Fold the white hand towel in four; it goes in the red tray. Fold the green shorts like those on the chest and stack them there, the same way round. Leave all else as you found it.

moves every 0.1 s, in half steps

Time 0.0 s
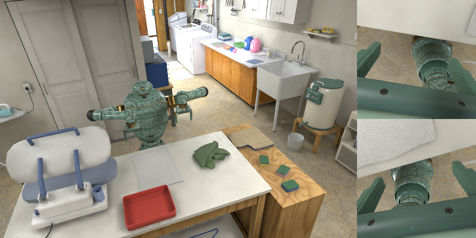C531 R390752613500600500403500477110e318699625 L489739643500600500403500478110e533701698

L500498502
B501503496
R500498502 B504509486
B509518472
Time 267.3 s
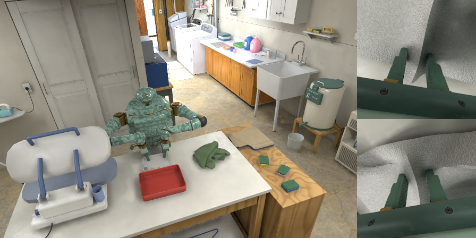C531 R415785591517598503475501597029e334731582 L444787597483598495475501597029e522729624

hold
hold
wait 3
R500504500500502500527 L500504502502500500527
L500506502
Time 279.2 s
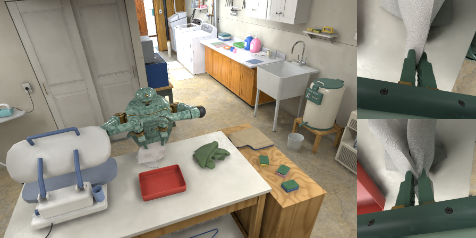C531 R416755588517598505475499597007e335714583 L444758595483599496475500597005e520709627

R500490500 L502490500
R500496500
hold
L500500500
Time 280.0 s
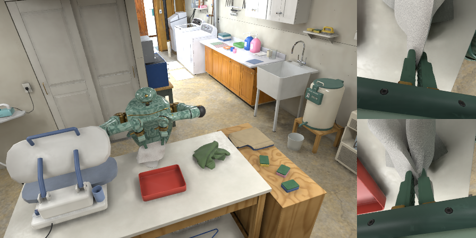C531 R416755588517598505475499597007e335714584 L444757595483599496475500597005e520708627

hold
hold
hold
hold
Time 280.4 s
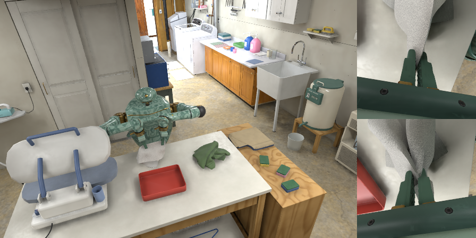C531 R416755588517598505475499597007e335714584 L444757595483599496475500597005e520708627

hold
hold
hold
R496502501 L494496501500502498500
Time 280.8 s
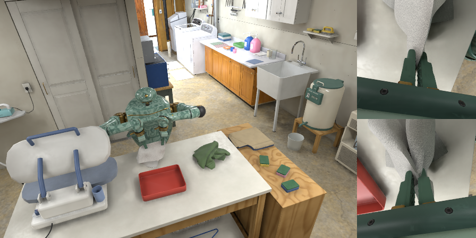C531 R416755588517598505475499597007e335714584 L444757595483599496476500597005e520708627

R490506501500502498500 L490494499501502496500
R484510498501502494500 L484494496501500494500
R480512497501500494500 L479496495501500494500
R478514497503500494500 L477496495501500494500
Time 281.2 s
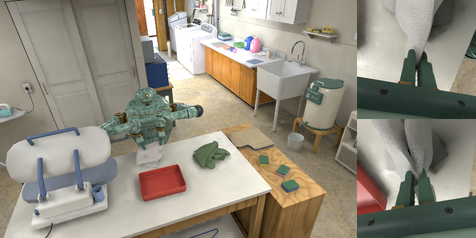C531 R412757587520598505476500597007e331716584 L441756594487599497476500597005e515706625

R480514497503500494500 L478496497501500494500
R480516497501500496500 L478496497
R480516497501500496500 L478498497501502496500
R480518497501500496500 L479500495501500496500
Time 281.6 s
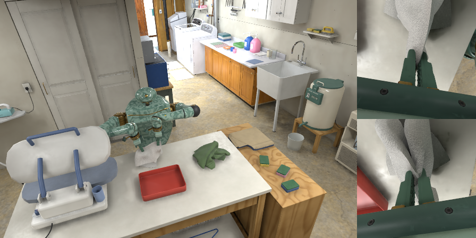C531 R409760587523597506476500597007e324720586 L437756593490600498476500597005e509704622

R480518497501500496500 L479504495501500496500
R482518495 L480506495
R482520497502500498500 L480508497500502498500
R482520497502500498500 L480510497501500496500
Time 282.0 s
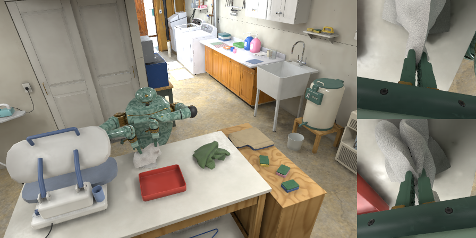C531 R404765586526596507476499597007e319723588 L431758592493600499476500597005e503703619

R482520497500500498500 L480512495
R482520497500500498500 L482514495
R484522498 L484514498
R484522498 L484516498
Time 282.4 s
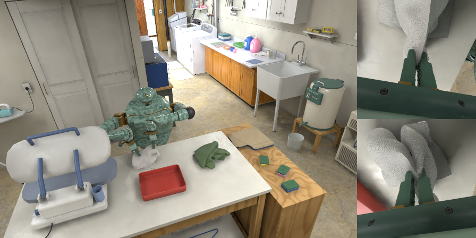C531 R401770585527596507476500597007e315726590 L428761591494600499476500597005e499704617

R482522497 L484518498
R482522497 L484518498
R486522498 L486518498
R486522498 L488522496
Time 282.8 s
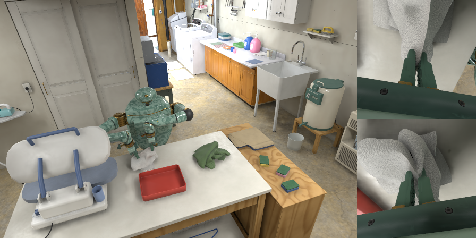C531 R398774584527596507476500597007e312729592 L424765590495600499476500597005e496707615

R486522498 L490522499
R488518498 L492518499
R492514501 L494512499
L498506500
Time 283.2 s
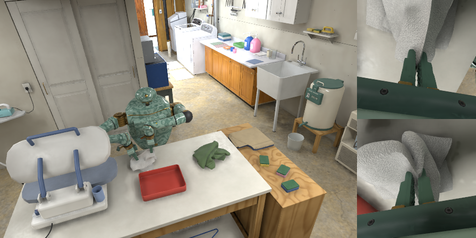C531 R396777583527596507476500597007e310730594 L423769589494600499476500597005e494710614

hold
R500500500
hold
R500498502500500500538
R498488502 L502492502
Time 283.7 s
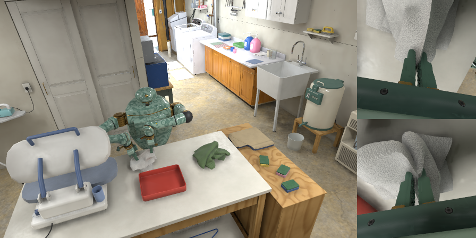C531 R396778583527596507476500597007e310731594 L423769589494600499476500597005e494710614

R494476499500500498500 L502482502500498502500
R492460499 L506470503499494504500
R490448499501502496500 L510460501497488506500
R488446500501504494500 L514452500497482506500
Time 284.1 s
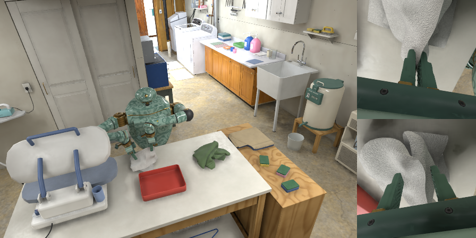C531 R394770583529595507477500597045e308728595 L424764589492600497471500596005e497707615

R487452504501506492500 L518446499497478506500
R487458508503510490500 L521444497499476504500
R489462508503512490500 L523446497499474504500
R493460509501512490500 L525448497500472502500
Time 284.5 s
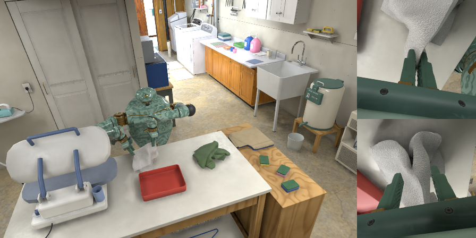C531 R391761584536593506483500599045e303726599 L428752589489599495455500589005e501699620

R497460510502512488500 L527448498498470502500
R502460512502514486500 L529448496498466502500
R508460515502516486500 L529452496498464502500
R514460514500516486500 L529456496500462502500
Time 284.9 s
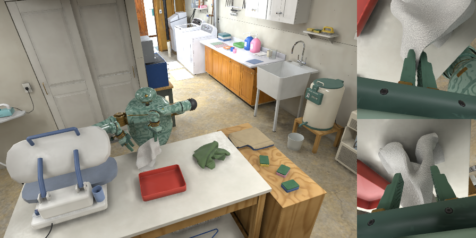C531 R392752587545589503493500600045e300725603 L434742588489599491435500576005e504691626

R518464515500516486500 L529458496500462502500
R522466515500516484500 L529460496498462502500
R524466516500516484500 L529462496498462500500
R528466516500518484500 L529464496498460500500
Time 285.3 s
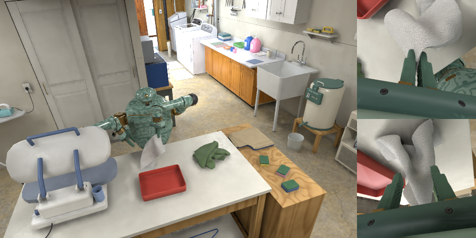C531 R395746589553585498504500600045e299724604 L440734587491599487419500558005e506684633

R530468514500518484500 L529466496500462500500
R533470513498518484500e505488497 L529466496498462500500
R533470511496518485500 L529466494498462500500
R535470511496518485500 L527466496496462499500e504486517
